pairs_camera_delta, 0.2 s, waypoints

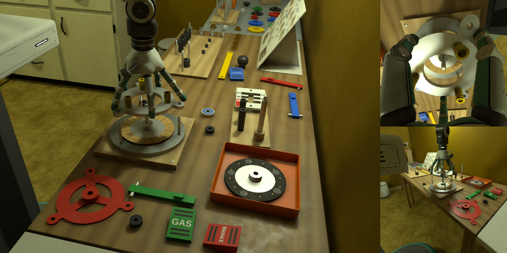R -124 -81 945, -3 83 56, -29 -54 79, 152, tips 0 -84 147, 90 -29 145, 50 68 147, -50 68 147, -100 -32 140. Camera 613, 2 -82 -56

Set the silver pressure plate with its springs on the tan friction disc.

position x=+0 y=+8 z=+5 grip=-15 thumb thumb_x=+0 thumb_y=+19 thumb_z=+3 index index_x=+0 index_y=+0 index_z=+0 middle middle_x=-11 middle_y=-13 middle_z=+3 ring ring_x=+10 ring_y=-13 ring_z=+3 little little_x=-1 little_y=+0 little_z=+0
